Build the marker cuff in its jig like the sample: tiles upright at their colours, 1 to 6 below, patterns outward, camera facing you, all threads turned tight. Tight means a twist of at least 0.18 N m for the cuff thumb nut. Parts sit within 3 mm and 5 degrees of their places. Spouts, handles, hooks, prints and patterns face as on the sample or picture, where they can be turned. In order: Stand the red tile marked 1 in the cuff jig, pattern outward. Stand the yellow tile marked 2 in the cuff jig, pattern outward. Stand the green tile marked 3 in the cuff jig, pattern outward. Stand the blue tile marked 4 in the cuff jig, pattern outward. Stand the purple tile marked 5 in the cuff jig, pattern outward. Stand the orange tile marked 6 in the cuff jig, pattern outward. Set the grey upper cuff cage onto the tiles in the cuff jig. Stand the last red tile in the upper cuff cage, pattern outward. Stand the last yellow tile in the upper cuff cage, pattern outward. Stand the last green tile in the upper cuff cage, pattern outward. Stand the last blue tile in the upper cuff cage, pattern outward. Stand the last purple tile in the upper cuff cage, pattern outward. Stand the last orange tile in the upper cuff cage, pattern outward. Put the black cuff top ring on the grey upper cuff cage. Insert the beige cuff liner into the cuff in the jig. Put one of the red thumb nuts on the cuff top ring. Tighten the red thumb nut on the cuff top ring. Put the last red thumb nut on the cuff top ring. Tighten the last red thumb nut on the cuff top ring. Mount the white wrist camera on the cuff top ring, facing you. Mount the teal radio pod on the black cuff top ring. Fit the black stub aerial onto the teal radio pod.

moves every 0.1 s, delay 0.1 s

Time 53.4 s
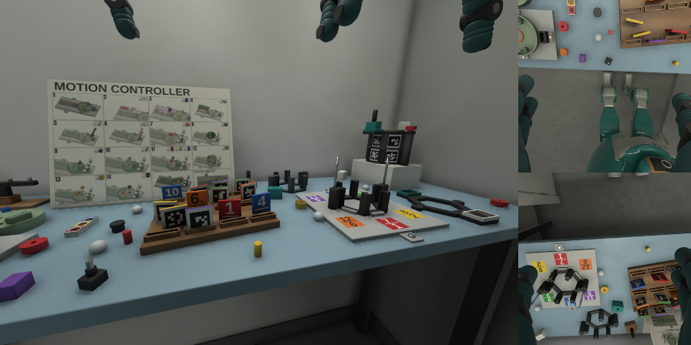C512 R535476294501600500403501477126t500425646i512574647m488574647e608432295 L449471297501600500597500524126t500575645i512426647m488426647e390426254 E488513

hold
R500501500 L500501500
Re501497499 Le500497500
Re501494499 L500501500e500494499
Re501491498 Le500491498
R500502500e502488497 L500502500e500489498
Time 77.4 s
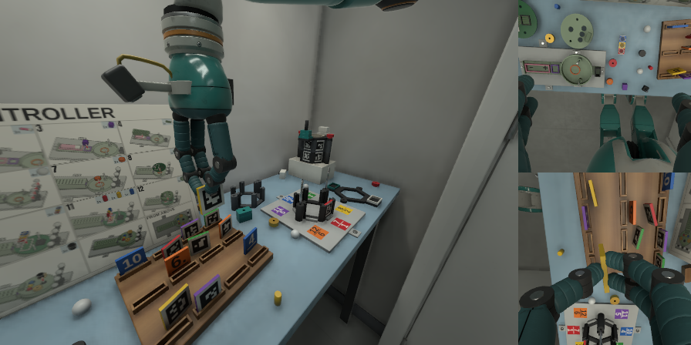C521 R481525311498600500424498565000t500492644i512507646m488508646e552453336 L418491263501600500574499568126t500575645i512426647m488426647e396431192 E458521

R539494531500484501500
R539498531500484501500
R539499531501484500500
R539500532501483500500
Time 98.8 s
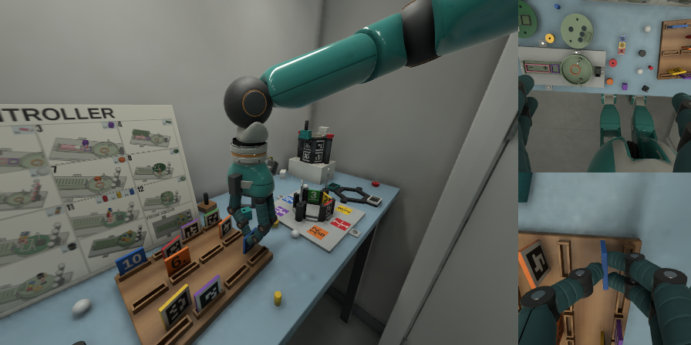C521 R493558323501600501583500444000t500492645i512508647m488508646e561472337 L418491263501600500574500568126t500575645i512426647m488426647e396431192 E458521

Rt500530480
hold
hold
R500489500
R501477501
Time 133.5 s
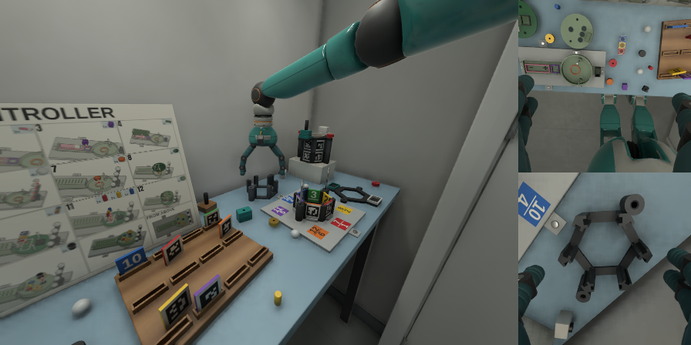C521 R501552391502600500400502506117t500432645i512566646m488566647e548472337 L418491263500600500574500568126t500575645i512426647m488426647e396431192 E458521

hold
hold
R502506500
R503513500500500501500
R503516500
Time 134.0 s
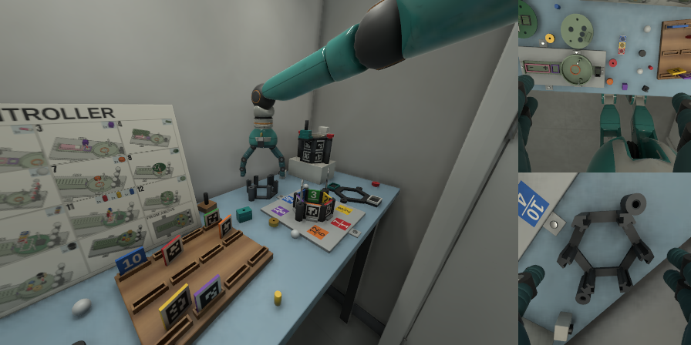C521 R502554392502600501400502506117t500432645i512566646m488566647e548474337 L418491263501600500574500568126t500575645i512426647m488426647e396431192 E458521

R502515501
R500513501
R500512500
R500507500
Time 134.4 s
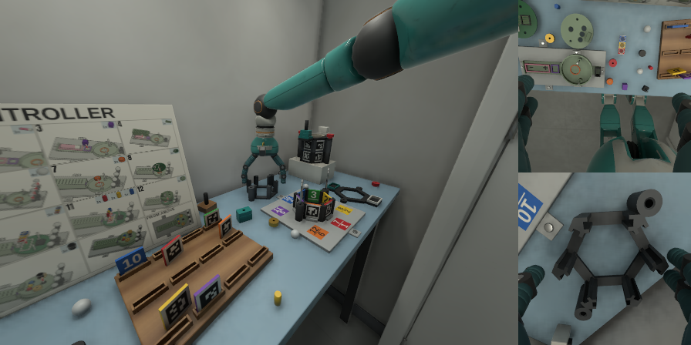C521 R502560392501600500400501506117t500432645i512566646m488566647e547478337 L418491263501600500574500568126t500575645i512426647m488426647e396431192 E458521

R500502500
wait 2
Rt500507500i500494500m500495500
hold
Ri500495500m500495500
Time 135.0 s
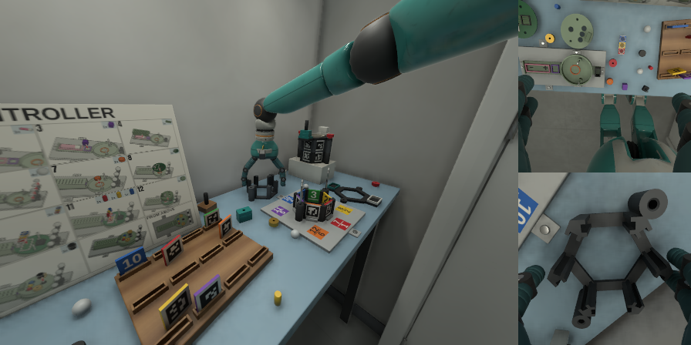C521 R502562392501600501400501506114t500434645i512565646m488565647e546479337 L418491263501600500574500568126t500575645i512426647m488426647e396431192 E458521

Ri500495500m500495500
R500500500t500498500i500499500m500495500
Rt500497500m500495500
Rt500503501i500496501m500498501
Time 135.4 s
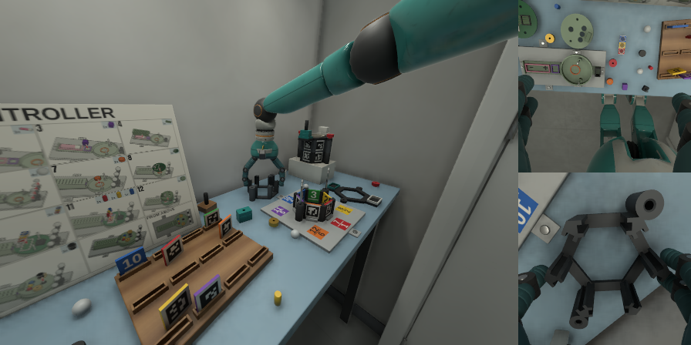C521 R502562392501600501400501506104t500438645i512560646m488559646e546479337 L418491263501600500574500568126t500575645i512426647m488426647e396431192 E458521

Rt500514502i500489501m500492501
Rt500524501i500482501m500486501
Rt500525501i500481501m500482501
Rt500525501i500480501m500481501
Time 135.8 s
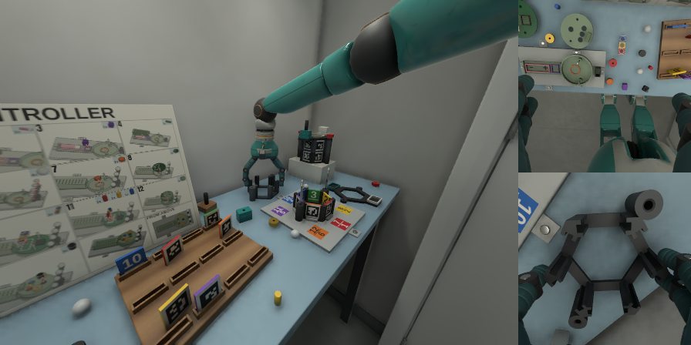C521 R502562392501600501400501506101t500439646i512558647m488557647e546479337 L418491263501600500574500568126t500575645i512426647m488426647e396431192 E458521

Rt500525500i500479500
Ri500479500m500483500
Rt500524500
hold
R500495500
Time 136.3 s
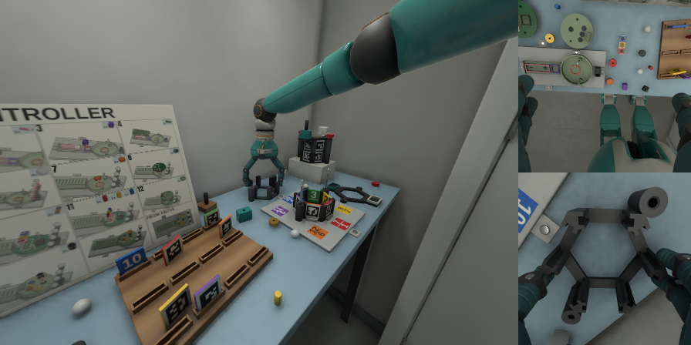C521 R502562392501600501400501506095t500442646i512556647m488554647e546479337 L418491263501600500574500568126t500575645i512426647m488426647e396431192 E458521

R500485500
R501471499
R502458497499501500500e512473502
R506451495e516468501
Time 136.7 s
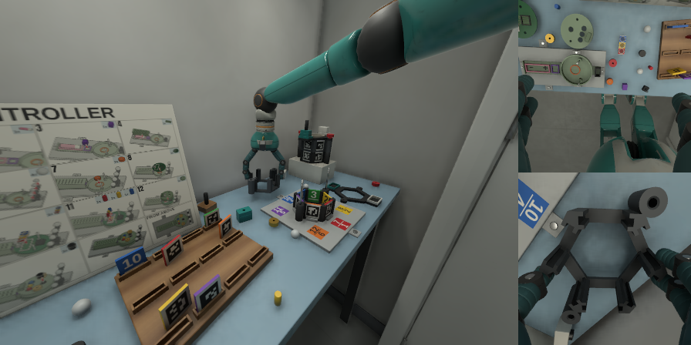C521 R503553391501600501400501506095t500442646i512556647m488554647e549475337 L418491263501600500574500568126t500575645i512426647m488426647e396431192 E458521

R509450492500502500500e522469499
R514451487500503500500e529470496
R521456481500504500500e535472494
R528466475500505500500e543476490
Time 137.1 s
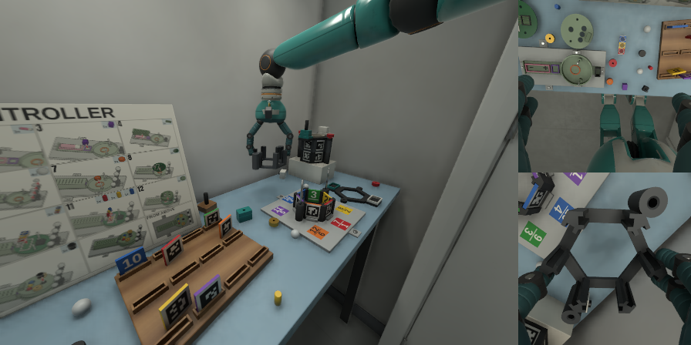C521 R507531387501600501400500510095t500442646i512556647m488554647e559461337 L418491263501600500574500568126t500575645i512426647m488426647e396431192 E458521

R534477470500507500500e546480487
R537488467499508500500
R539497465499508500500
R538503465499508500500
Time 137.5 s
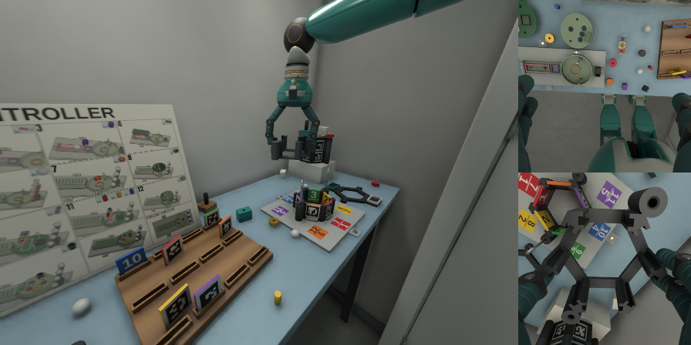C521 R522522374500600502402500521095t500442646i512556647m488554647e580452331 L418491263501600500574499568126t500575645i512426647m488426647e396431192 E458521

R536508466499507500500
R528513474500506500500
R516517486
R506514494499501499500
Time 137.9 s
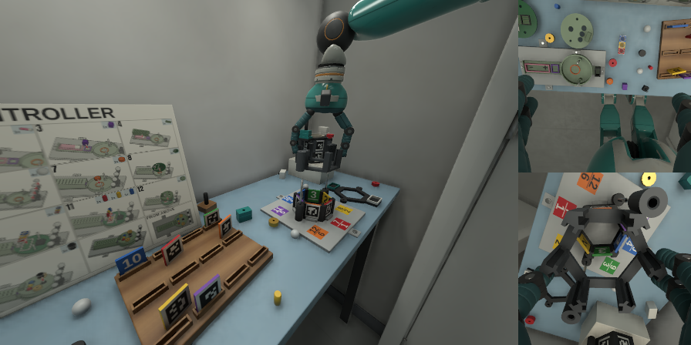C521 R536526361500600502405499530095t500442646i512556647m488554647e597449321 L418491263501600500574499568126t500575645i512426647m488426647e395431192 E458521

R501507499
hold
R500500500
hold
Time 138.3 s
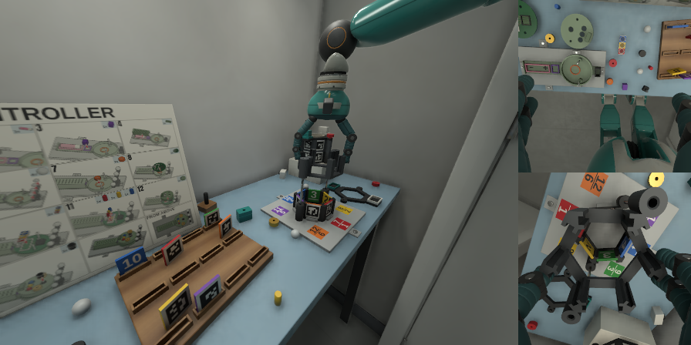C521 R537529360501600501405501531095t500442646i512556647m488554647e598449321 L418491263501600500574500568126t500575645i512426647m488426647e396431192 E458521

hold
hold
R499501501500498500500
R499502503500495501500
R499502504500494501500
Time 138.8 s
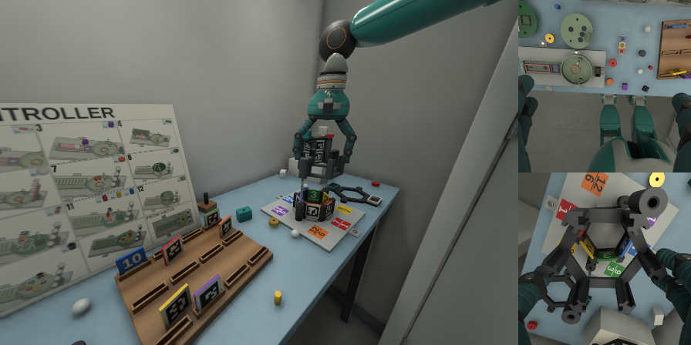C521 R537529360501600501404501530095t500442646i512556647m488554647e597450321 L418491263501600500574500568126t500575645i512426647m488426647e396431192 E458521

R499503503500495500500
R499505502
R500505501500499500500
R500505500
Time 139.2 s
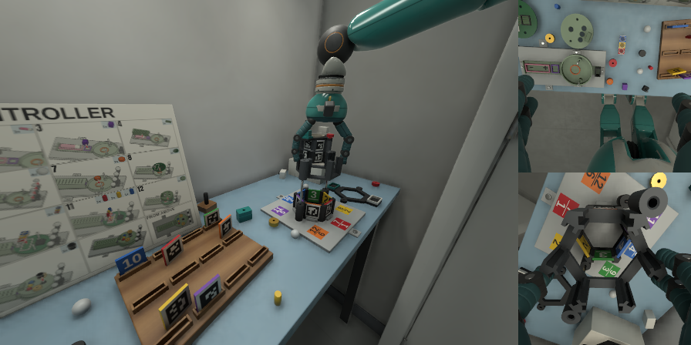C521 R537531362500600501403500523095t500442646i512556647m488554647e596450322 L418491263501600500574500568126t500575645i512426647m488426647e396431192 E458521

R500505500
R500505500
R500505500
R500506500
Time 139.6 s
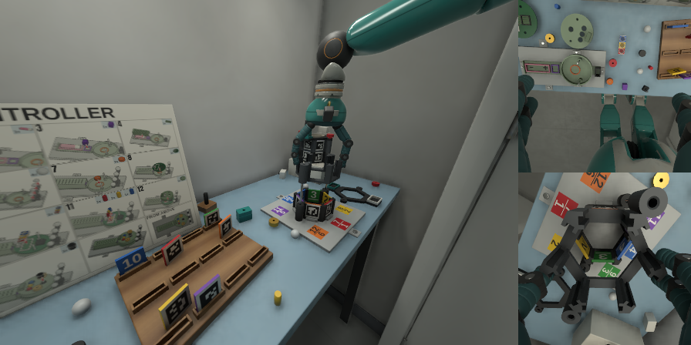C521 R537533362500600501403500522095t500442646i512556647m488554647e596451322 L418491263501600500574500568126t500575645i512426647m488426647e396431192 E458521

R500506500
R500505500
R499505500
R499505500
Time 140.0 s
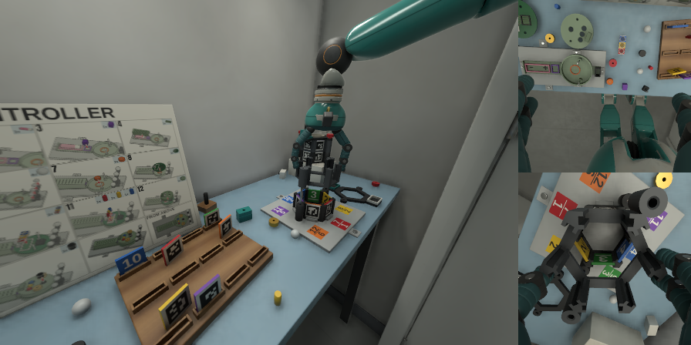C521 R537536362500600501403500522095t500442646i512556647m488554647e596451323 L418491263501600500574500568126t500575645i512426647m488426647e396431192 E458521

R500505500
R501505500
R501505500
R500505500
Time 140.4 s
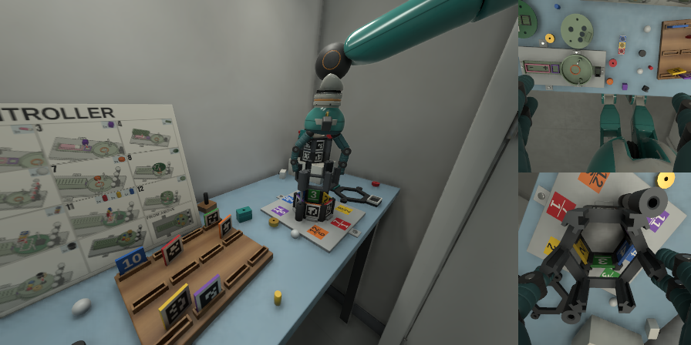C521 R537538361500600501403500522095t500442646i512556647m488554647e595452323 L418491263501600500574500568126t500575645i512426647m488426647e396431192 E458521

R500506500
R500506501
R500505500
R500505500
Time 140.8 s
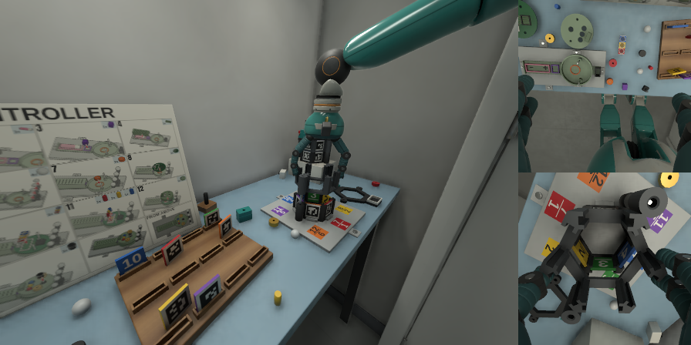C521 R537541362500600501403500522095t500442646i512556647m488554647e595453324 L418491263501600500574500568126t500575645i512426647m488426647e396431192 E458521

R500505500
R499505500
R500506500
R500506500
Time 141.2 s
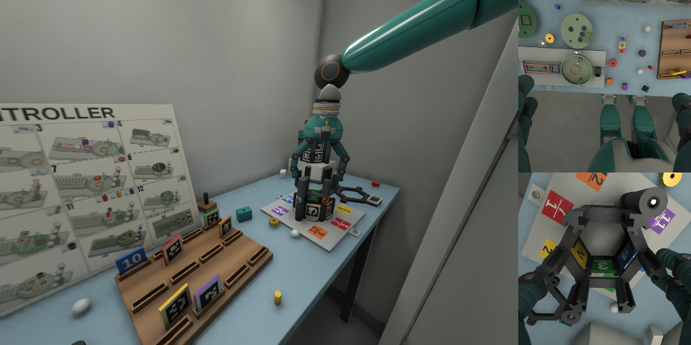C521 R537543362500600501402500522095t500442646i512556647m488554647e594454324 L418491263501600500574500568126t500575645i512426647m488426647e396431192 E458521

R500505500
R500505500
R500505500
R500505500
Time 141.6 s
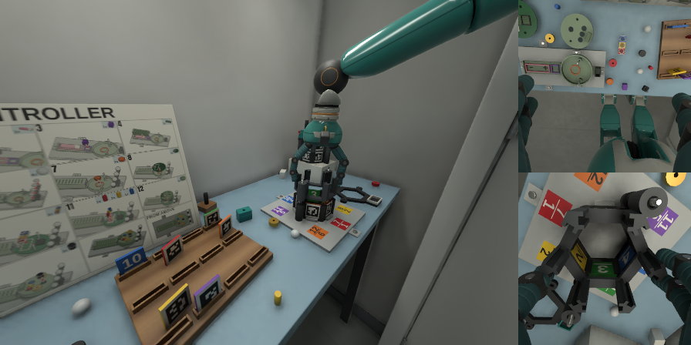C521 R537545362500600501403500522095t500442646i512556647m488554647e594454325 L418491263501600500574500568126t500575645i512426647m488426647e396431192 E458521

R500505500
R500506500
R500506500t500523500i500478501
R500504500
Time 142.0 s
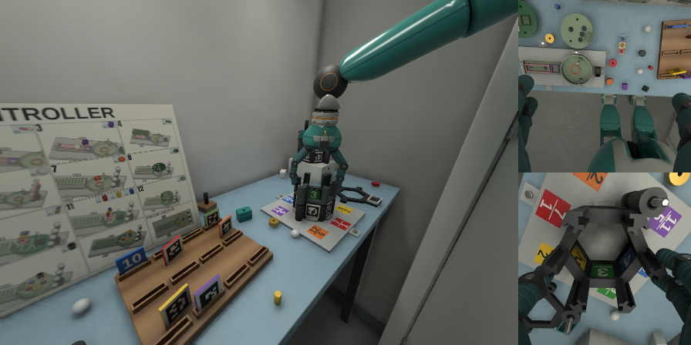C521 R537548362500600501402500522095t500442646i512556647m488554647e593455325 L418491263501600500574500568126t500575645i512426647m488426647e396431192 E458521

hold
hold
R500500500
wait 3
Rt500514501i500487501m500490501
Rt500502500i500498500m500498500
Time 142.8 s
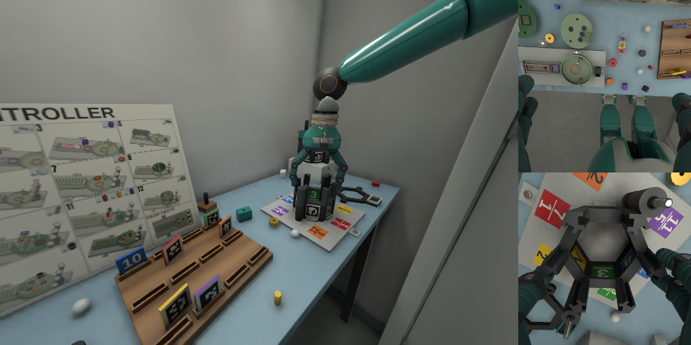C521 R537548362501600501402500522097t500441646i512556647m488554647e593455326 L418491263501600500574500568126t500575645i512426647m488426647e396431192 E458521

Rt500499500i500501500m500501500
Rt500498500i500502500m500502500
Rt500497500i500503500m500504500
Rt500495500i500506500m500507500
Rt500496500
Rt500498500i500503500
hold
Rt500501500
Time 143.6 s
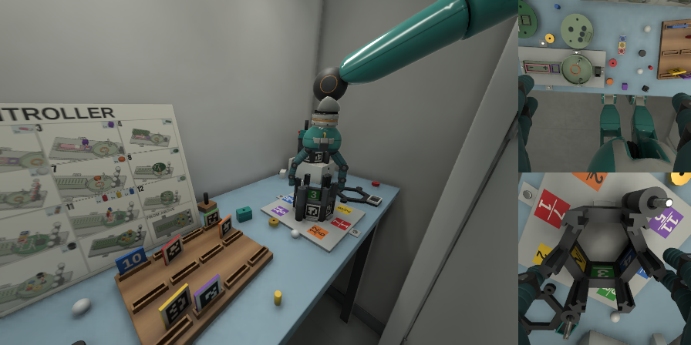C521 R537548362500600501402500522110t500435646i512563647m488562647e593455326 L418491263501600500574500568126t500575645i512426647m488426647e396431192 E458521

R500497500m500501500
R500490500
R500484500
R501482500
R501485500
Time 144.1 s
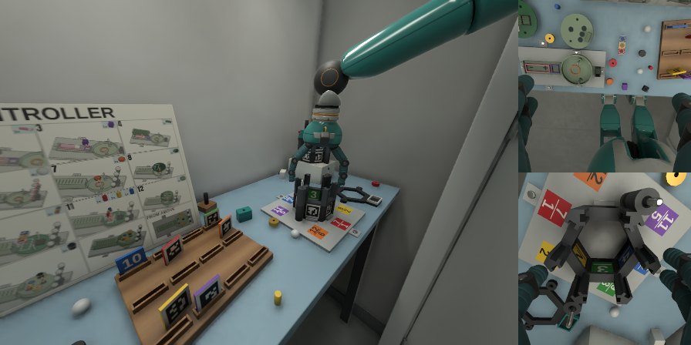C521 R537544362500600501402500522110t500436645i512563647m488563647e594454325 L418491263501600500574500568126t500575645i512426647m488426647e396431192 E458521

R500492500
hold
R500500500
hold
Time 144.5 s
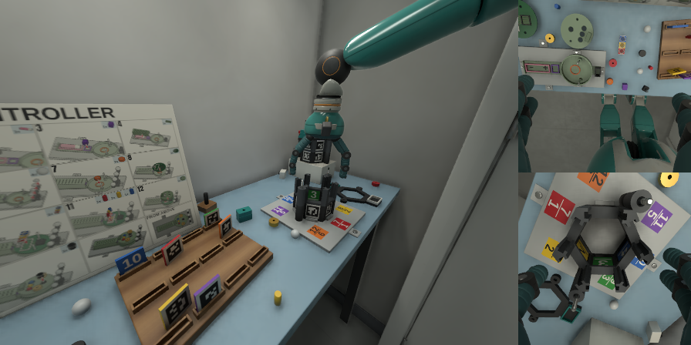C521 R537540362500600501402500522110t500436645i512563647m488563647e595453324 L418491263501600500574500568126t500575645i512426647m488426647e396431192 E458521

R499497499t500507500i500494499m500495499
R495489497t500512500i500489499m500490499
R488483493t500511500i500489500m500489500
R476482487500501500500t500507500i500488500m500488500
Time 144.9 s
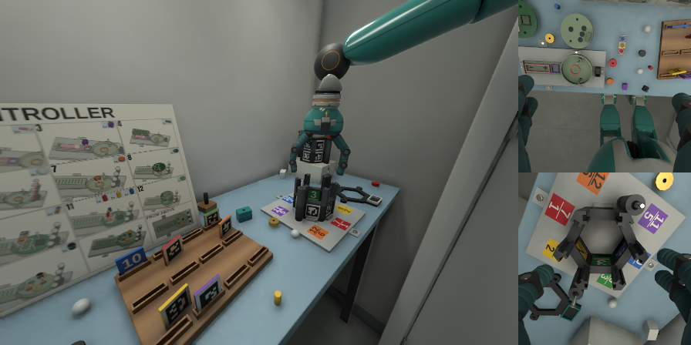C521 R535537361500600501403500522094t500444646i512555646m488555646e595452324 L418491263500600500574500568126t500575645i512426647m488426647e395431192 E458521

R466484481499502499500t500505500i500487500m500488500
R460488477499503499500t500505500i500488500m500488500
R458491476500503500500t500506500i500488500m500488500
R457494476500503500500t500508500i500488500m500488500e471499513
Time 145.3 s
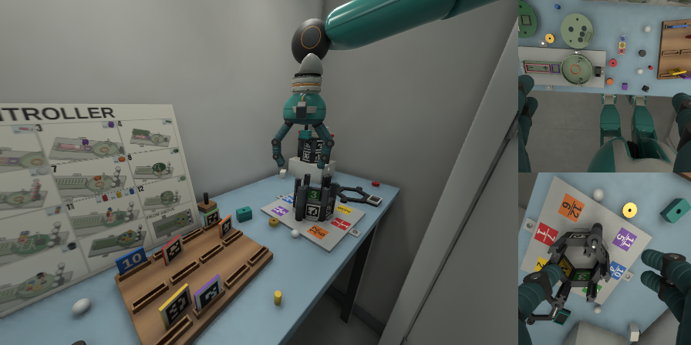C521 R520531352501600501403501526073t500451646i512541646m488542647e589452327 L418491263501600500574500568126t500575645i512426647m488426647e396431192 E458521

R457497475500503500500t500509500i500488500m500488500
R457498475500502500500t500509500i500488500m500488500
R457499476499502500500t500511500i500488500m500488500
R457500476499503500500t500512500i500488500m500488500
